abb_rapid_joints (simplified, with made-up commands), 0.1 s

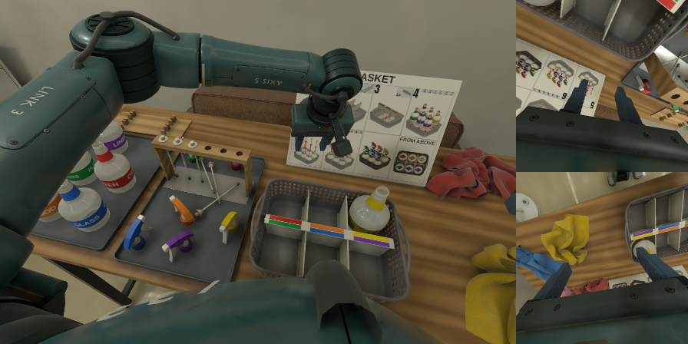R joints -18 123 23 120 -61 76 -142, 363 -315 1119, 0 0 -100, 0 100 0, 110. L joints 94 10 -101 81 -103 80 -92, 544 12 1002, 31 9 -95, -27 96 0, 46. Torso joints 451. Base. Head 15 48. Camera 106 20 1377, 65 17 -74, 26 -97 0
T_ROB_R: MoveAbsJ [-17.8,123.4,23.0,120.0,-61.1,76.2,-141.7], v10, fine, tool0;
T_ROB_R: g_MoveTo 110.0;
T_ROB_L: MoveAbsJ [94.1,10.3,-100.6,80.8,-103.4,79.8,-91.7], v10, fine, tool0;
T_ROB_L: g_MoveTo 46.4;
Set_torso [450.9];
Set_base [0.0,0.0,0.0];
Set_head [14.9,48.0];

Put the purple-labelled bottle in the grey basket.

T_ROB_L: MoveAbsJ [94.7,18.2,-101.9,84.5,-105.1,79.1,-91.0], v400, fine, tool0;
Set_base [0.1,-0.1,0.0];
